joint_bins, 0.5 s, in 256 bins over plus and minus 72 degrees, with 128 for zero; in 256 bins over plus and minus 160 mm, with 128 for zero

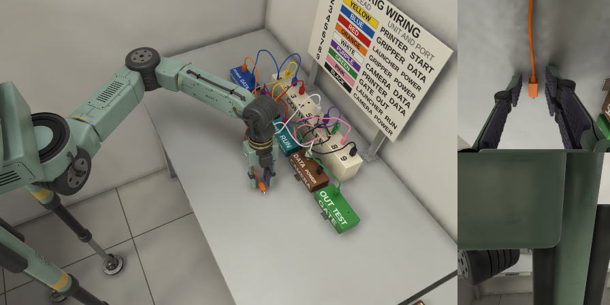R joints -45 88 87 107 -96 -84 36, 699 -119 22, -3 -21 -98, 99 -13 0, 34. Torso joints 591. Base. Camera 394 -541 896, 25 52 -82, 90 -43 0

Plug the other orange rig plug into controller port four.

128 127 129 128 129 129 128 0 132 128 128 128
